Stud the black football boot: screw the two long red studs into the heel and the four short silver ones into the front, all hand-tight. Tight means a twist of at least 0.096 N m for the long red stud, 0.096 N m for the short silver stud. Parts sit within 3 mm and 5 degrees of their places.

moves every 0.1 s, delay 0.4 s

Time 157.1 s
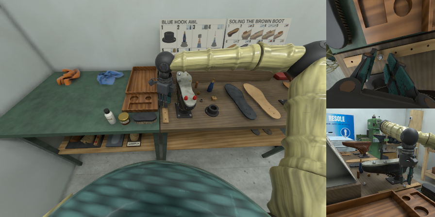C549 R503612362500600500546500589029e620542336

R500504500
hold
hold
R499500500500500500471
hold
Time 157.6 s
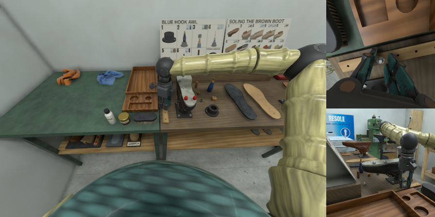C549 R503618362500600500547500588029e620544337

R500500500
hold
hold
hold
R500490500500494500500
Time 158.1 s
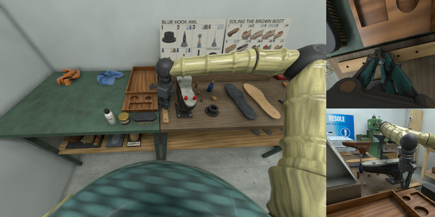C549 R503619362500600500547500588013e619545337

R500478500500486500500
R499466500500475500500
R500458500500463500500e502492496
R502452501499456500500e503493496
R505452503499454500500e503492495
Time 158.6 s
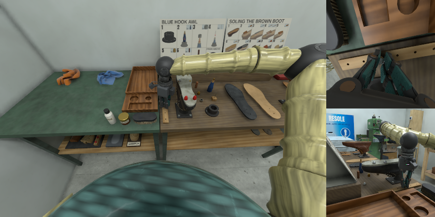C549 R503616362500600500541500591013e620544337

R512458508500454500500e507496494
R520466512500456500500e512502493
R527475516500457500500e515509493
R531485519500458499500
R533491521500458499500
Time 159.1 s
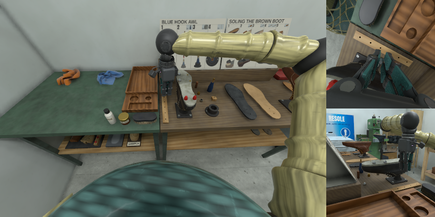C549 R504594363500600500476500597013e621539334

R534493521500458499500
R535495521500459499500
R534495520500458500500e516516492
R533495520500458500500
R528498517500459499500e512500490
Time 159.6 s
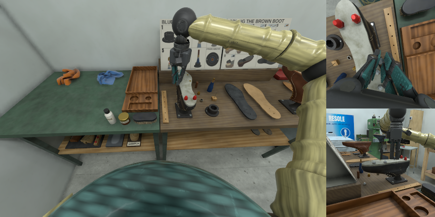C549 R521581373500600500409500541013e631543329

R521500513500460499500e509492490
R511500507501472500500
R504500503501489500500
hold
hold
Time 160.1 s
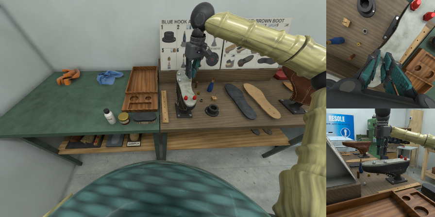C549 R538579383500600499407500464013e639549324

hold
hold
R498508499
R497514498
R498514499
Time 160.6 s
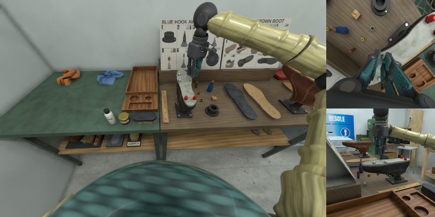C549 R540579385500600500414500448013e641548323

R499510499
R499507499
R499505499
R499503500
R499502500500503500500
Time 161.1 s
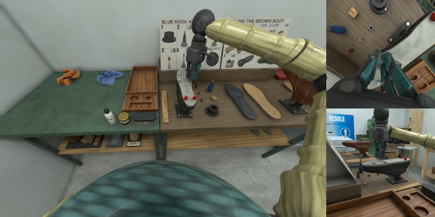C549 R539584384500600500414500448013e641550323

R500501500500521500500
R500501500500540500500e499494499
R500501500500548500500
R500501500500550500500
R500501500500550500500e500494498
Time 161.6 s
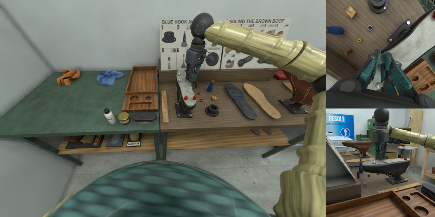C549 R539586384500600500411500454013e641551323

R500501500500550500500
R500501500500551500500
R500501500500552500500
R500501500500552500500e499490497
R500501500500552500500
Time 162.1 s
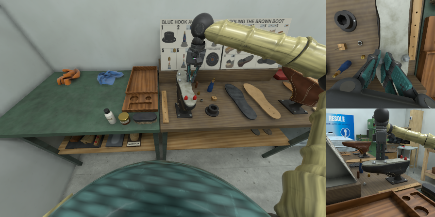C549 R539586384500600500409500542013e641546322

R500501500500552500500
R500501500500552500500e498489497
R500501500500552500500
R500501500500552499500
R500501500500552499500e498489497
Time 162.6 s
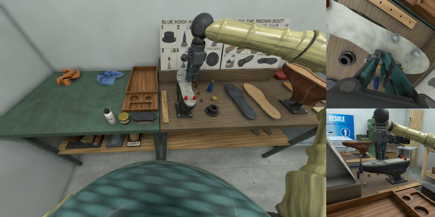C549 R539586384500600500475500597013e641540320

R500501500500552500500
R500501500500552500500
R500501500500552499500e496486496
R500501500500553499500
R500501500500553499500
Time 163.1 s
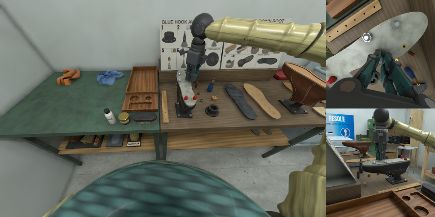C549 R539586384500600500575500566013e640533318

R500501500500552499500e496486496
R500501500500552500500
R500501500500552499500
R499501500499552499500e493484496
R500501500499552500500
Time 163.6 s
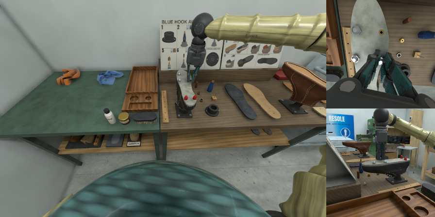C549 R539586384500600500596500473013e638525315

R500501500500546500500
R500501500500537499500
R500501500500524499500e496493499
hold
hold
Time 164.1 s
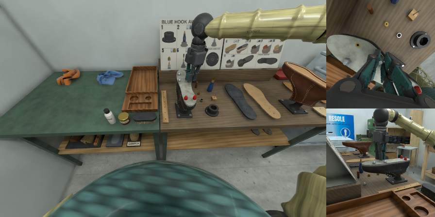C549 R539586384499600500531500405013e636517312

R500501500500500500500
hold
hold
R500501500500499499514
R500501500500499499512
hold
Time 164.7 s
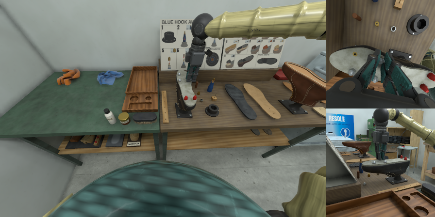C549 R539586384499600500502500400013e634513311

hold
R499499500500488500500
R499499500500467500500
R500500500500453500500
R500500500500448500500e507519506
R500500500499448500500
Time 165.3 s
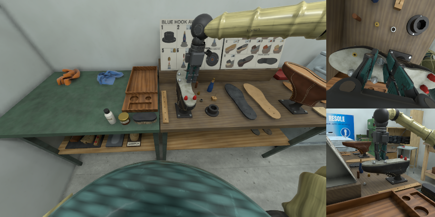C549 R539587384500600500502500400025e634513311

R500500500499448500500
R499500500500448501500e506518506
R499500500500448501500
R500500500500448500500
R499500500500448500500
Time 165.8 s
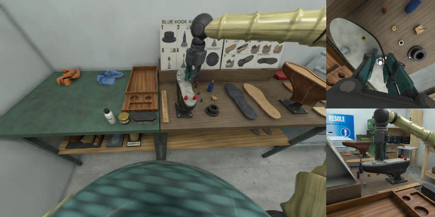C549 R539586384500600500575500434025e637521314

R499500499500448500500e503515505
R500500500500448500500
R501500500500448500500
R500499500500448500500e502515505
R499500500500448500500
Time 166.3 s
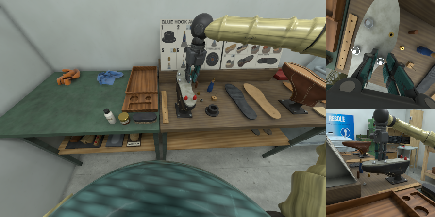C549 R539587384500600500596500527025e639529316

R500501500500448500500
R499500500500447500500
R499499499499447500500e501514505
R499500500499448500500
R500501501500448500500
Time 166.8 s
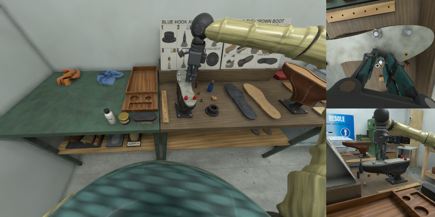C549 R539586384500600500530500595025e641537319

R500500500500448500500e500512504
R499499499500449500500
R499500500500450500500
R499500500500450500500
R499500500500450500500e500512504
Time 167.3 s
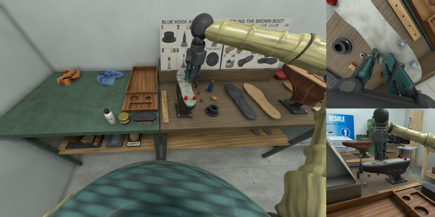C549 R539587384500600500435500576025e641543321

R500499500500452500500
R500501500500460500500
R500500500500471500500
R499500499500484500500
hold
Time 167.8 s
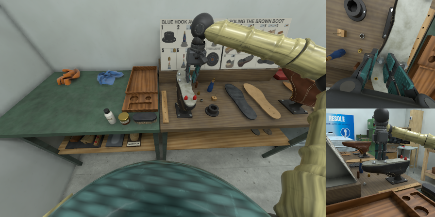C549 R539586384500600500400500490025e641549323

R500500500
R500499500500501500475
hold
hold
hold
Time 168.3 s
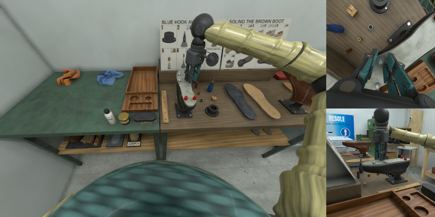C549 R539587384500600500415500447025e641551323

hold
hold
R500500500500521500500e499499500
R500500500500542500500
R500500500500549500500
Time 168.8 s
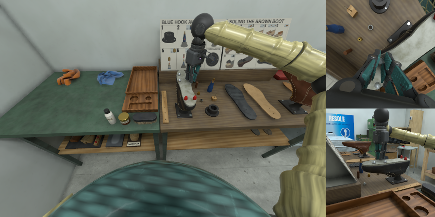C549 R539587384500600500415500447013e641551323

R500500500500549499500e500492498
R500500500500550499500
R500500500500550500500
R500500500500550500500
R500500500500551500500e500491497
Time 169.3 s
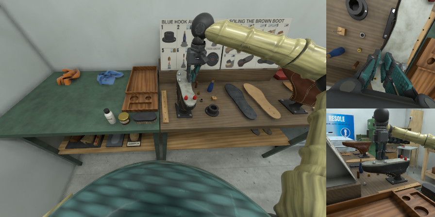C549 R539586384500600500400500504013e641548322

R500500500500552500500
R500500500500552500500
R500500500500552499500e498488497
R500500500500552500500
R500500500500552500500
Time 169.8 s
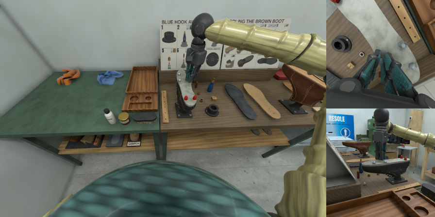C549 R539586384500600500447500585013e641543321

R500500500500552499500e498489497
R500501500500552500500
R500500500500552500500
R500500500500553499500
R500501500500553499500e497487496
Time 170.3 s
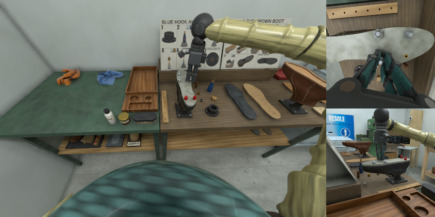C549 R539586384500600500542500591013e641536319

R500501500500552500500
R500501500500552500500
R500501500499552499500e496485496
R500501500499552499500
R500501500500552500500
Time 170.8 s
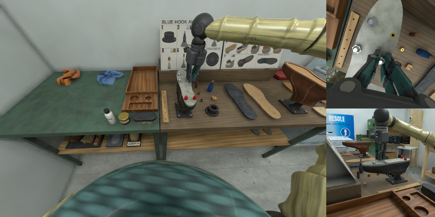C549 R539586384500600500599500513013e639529316

R500501500500552499500e495485495
R500501500500552499500
R500501500500547499500
R500501500500538499500
R500501500500524500515e497494498
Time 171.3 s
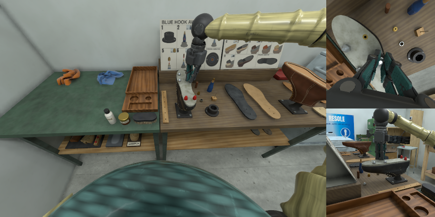C549 R539586384499600500565501424013e637521313

R500501500500510500512
hold
R499499500500500499500
R499499500500488499500
R500500500500467500500
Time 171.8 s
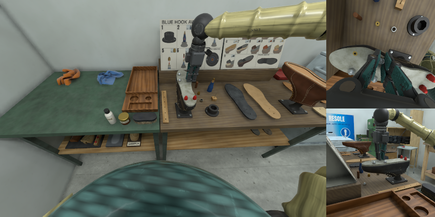C549 R539586384500600500504500400013e635514311

R501500500500452500500e507518506
R500499500500448500500
R499500500500448500500
R499500500500448500500
R500500500500448500500e505518506
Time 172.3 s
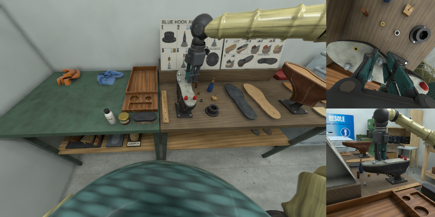C549 R539587384500600500534500406025e635515312

R499500500499448500500
R499500500499448500500
R499500500500448501500
R500500499500448501500e505518505
R500500499500448500500
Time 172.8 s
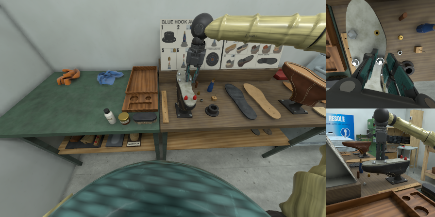C549 R539586384500600500598500478025e638525315

R500501500500448500500
R499500500500448500500
R500500500500448500500e502513504
R500500500500448500500
R500500500500448500500e501514505
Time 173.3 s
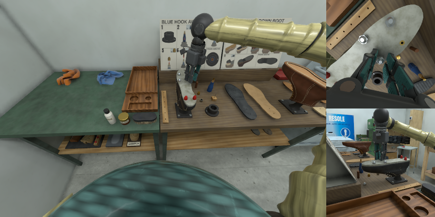C549 R539587384500600500572500570025e640533317

R499499500500448500500
R499500500500448500500
R499500500500448500500e500512504
R500500500500448500500
R500501500500448500500
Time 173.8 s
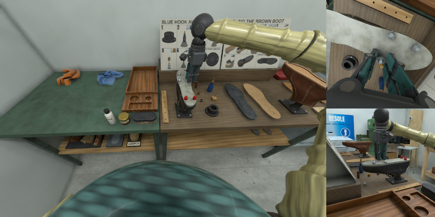C549 R539587384500600500480500598025e641540320

R499500500500449500500e500512504
R499500499500450500500
R500500500500450500500
R500500500500453499500
R499500500500461499500e498508504
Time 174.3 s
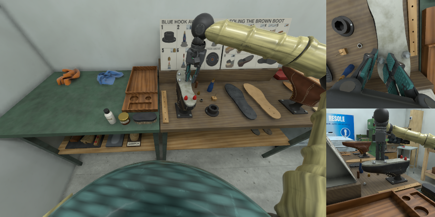C549 R539586384500600500407499537025e641546321

R499499500500472500500
R500500500500486500500
R500500500500496500500
hold
R500500500500500500475
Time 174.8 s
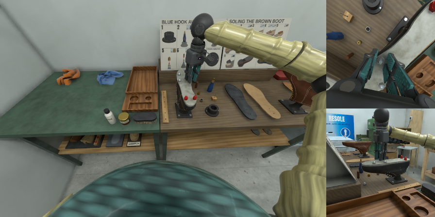C549 R539587384500600500408500460025e641551323

hold
hold
R500499500
hold
hold
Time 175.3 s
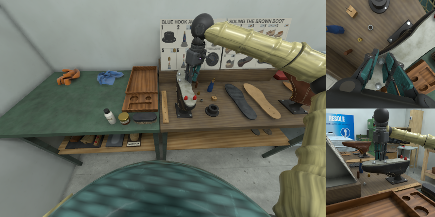C549 R539587384500600500414500448014e641552323

R500499500500522500500
R500499500500543500500e500493498
R500499500500549499500
R500499500500550499500
R500499500500550500500e500490497
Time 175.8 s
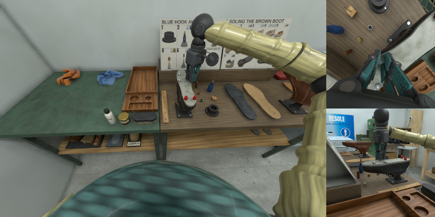C549 R539587384500600500412500452013e641552323

R500499500500550500500
R500499500500550499500
R500499500500551499500e499489497
R500499500500552500500
R500499500500552500500
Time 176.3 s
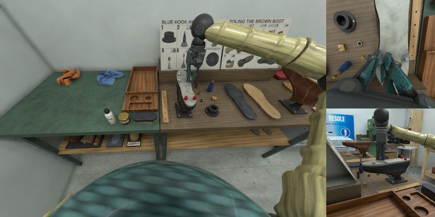C549 R539587384500600500410500543013e641547322

R500500500500552499500e499489497
R500500500500552499500
R500499500500552500500
R500500500500552500500e499489496
R500500500500552499500
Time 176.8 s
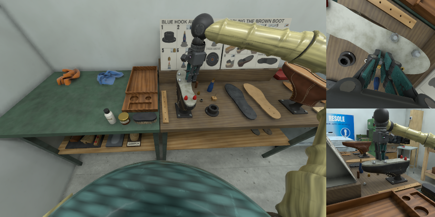C549 R539587384500600500486500599013e641540320

R500500500500552499500
R500500500500552500500e498488496
R500500500500553499500
R500500500500553499500
R500500500500552500500e497487495
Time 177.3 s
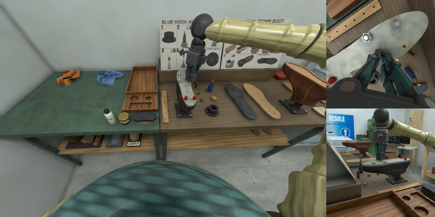C549 R539587384500600500575500566013e640534318

R500500500500552499500
R500500500500552499500
R500500500500552499500e496485495
R500500500500552499500
R500500500500552500500
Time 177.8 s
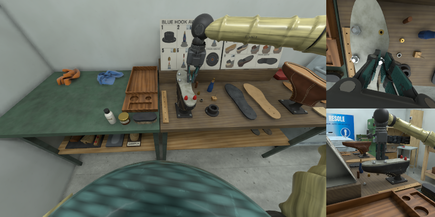C549 R539587384499600500596501472013e639526315

R500500500500546500500e494485495
R500500500499536499500
R500500500499523500514
R500500500500510500512
hold
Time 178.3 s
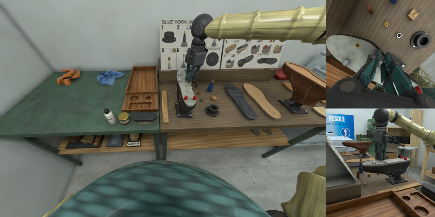C549 R539587384500600501530501405013e636517312

hold
R499499500500488499500
R500499500500467500500e505513505
R500500500500452500500
R500501500500448500500
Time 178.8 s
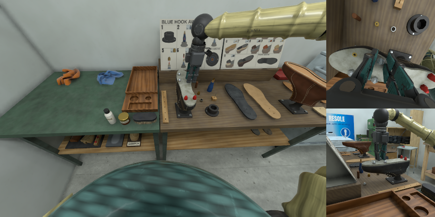C549 R539587384500600500502500400025e634514311

R499500500500448500500e506518506
R499500500500448500500
R500500500500448500500
R500500499500448500500e504516505
R499499499500448500500
